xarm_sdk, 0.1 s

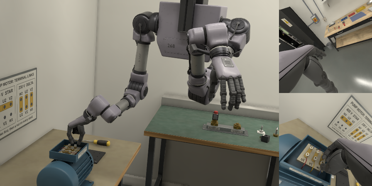R 352 -398 227, -1 0 -100, 8 -100 0, 13, tips 15 33 124, 22 61 126, 5 60 125, -11 40 66, -27 37 59. L 565 263 599, 0 0 -100, -80 -61 0, 96, tips 15 12 123, 26 -105 124, 5 -106 125, -16 -106 122, -40 -102 103. Base. Camera 1638 436 883, -89 -37 -26, -40 91 7
right.set_servo_cartesian([352.2, -398.0, 226.6, 180.0, 0.5, 4.7])
right.set_gripper_position(118)
right.move_thumb(15.0, 32.5, 124.0)
right.move_index(21.7, 61.4, 125.9)
right.move_middle(5.0, 60.2, 124.8)
right.move_ring(-11.3, 39.9, 66.1)
right.move_little(-27.0, 37.4, 59.4)
left.set_servo_cartesian([564.5, 263.1, 599.4, -180.0, 0.0, -52.8])
left.set_gripper_position(850)
left.move_thumb(15.0, 12.0, 123.1)
left.move_index(25.9, -105.4, 124.4)
left.move_middle(5.0, -106.2, 125.3)
left.move_ring(-16.1, -106.3, 121.7)
left.move_little(-39.7, -102.0, 103.2)
base.move(0.0, 0.0, 0.0)

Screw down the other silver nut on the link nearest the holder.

right.set_servo_cartesian([350.7, -399.1, 226.4, 180.1, -0.1, 30.2])
right.move_thumb(14.8, 33.3, 123.9)
right.move_index(21.5, 61.5, 125.9)
right.move_middle(5.0, 60.3, 124.8)
right.move_ring(-11.3, 39.9, 66.2)
left.set_servo_cartesian([564.4, 262.8, 599.0, -180.0, -0.1, -52.7])
base.move(-0.1, 0.0, 0.0)
